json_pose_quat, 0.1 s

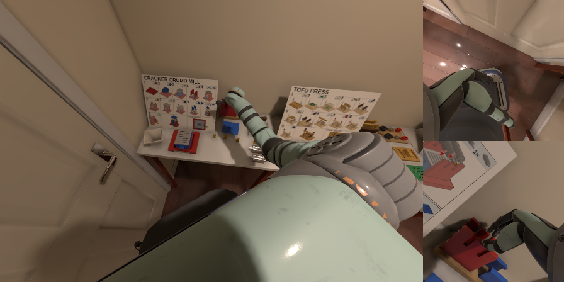R 565 -438 995, 23 -16 -96, 78 -56 28, 18, tips 13 24 105, 18 55 106, 3 55 105. L 160 205 618, 53 -68 -51, 27 -43 86, 81, tips 13 10 103, 18 -89 104, 3 -90 105. Base. Head -29 57. Camera 53 -34 1562, 47 -26 -84, -48 -88 0
{"right": {"position": [0.565, -0.438, 0.995], "rotation": [0.125, 0.881, 0.452, 0.064], "gripper": 0.018, "thumb": [0.013, 0.024, 0.105], "index": [0.018, 0.055, 0.106], "middle": [0.003, 0.055, 0.105]}, "left": {"position": [0.160, 0.205, 0.618], "rotation": [0.464, 0.828, 0.260, 0.176], "gripper": 0.081, "thumb": [0.013, 0.010, 0.103], "index": [0.018, -0.089, 0.104], "middle": [0.003, -0.090, 0.105]}, "base": [0.000, 0.000, 0.000], "head": [-0.499, 0.999]}

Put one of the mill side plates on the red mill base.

{"right": {"position": [0.564, -0.436, 0.986]}}
